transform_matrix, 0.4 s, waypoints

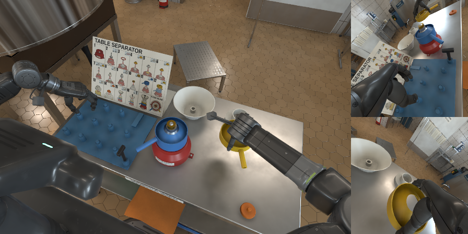R 545 -239 148, 3 -1 -100, 99 -10 4, 96, tips 15 -23 117, 22 119 117, 4 118 119, -13 116 116, -28 109 99. L 398 332 194, 1 0 -100, -71 70 0, 42, tips 15 -18 125, 23 -75 126, 6 -75 125, -10 -40 66, -22 -39 59. Base. Camera 62 -188 810, 56 23 -79, 39 -92 1
right matrix: 0.098 0.995 0.035 0.545 0.995 -0.098 -0.005 -0.239 -0.002 0.035 -0.999 0.148; gripper: 0.096; thumb: 0.015 -0.023 0.117; index: 0.022 0.119 0.117; middle: 0.004 0.118 0.119; ring: -0.013 0.116 0.116; little: -0.028 0.109 0.099
left matrix: -0.705 -0.710 0.005 0.398 -0.710 0.705 0.002 0.332 -0.005 -0.003 -1.000 0.194; gripper: 0.042; thumb: 0.015 -0.018 0.125; index: 0.023 -0.075 0.126; middle: 0.006 -0.075 0.125; ring: -0.010 -0.040 0.066; little: -0.022 -0.039 0.059
base: 0.000 0.000 0.000

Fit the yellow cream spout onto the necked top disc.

right matrix: -0.064 0.997 0.033 0.517 0.998 0.064 0.000 -0.153 -0.002 0.033 -0.999 0.191; thumb: 0.014 -0.021 0.117; index: 0.021 0.112 0.120; middle: 0.004 0.112 0.120; ring: -0.013 0.113 0.117
left matrix: -0.704 -0.710 0.007 0.398 -0.710 0.705 0.002 0.332 -0.006 -0.004 -1.000 0.194; thumb: 0.015 -0.018 0.124; ring: -0.010 -0.040 0.065; little: -0.021 -0.039 0.059
